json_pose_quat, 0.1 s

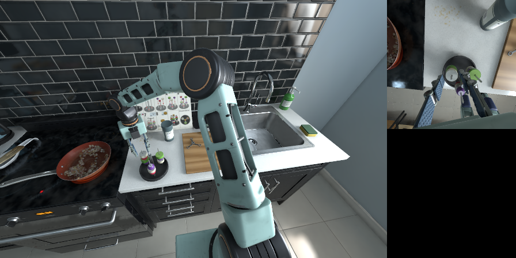R 468 317 140, 0 1 -100, 38 -93 -1, 47. Base. Camera 4 123 670, 74 -11 -67, -14 -99 0
{"arm": {"position": [0.468, 0.317, 0.140], "rotation": [0.004, -0.981, -0.193, -0.001], "gripper": 0.047}, "base": [0.000, 0.000, 0.000]}

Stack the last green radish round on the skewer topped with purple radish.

{"arm": {"position": [0.469, 0.294, 0.175], "rotation": [0.003, -0.981, -0.194, -0.001], "gripper": 0.052}}
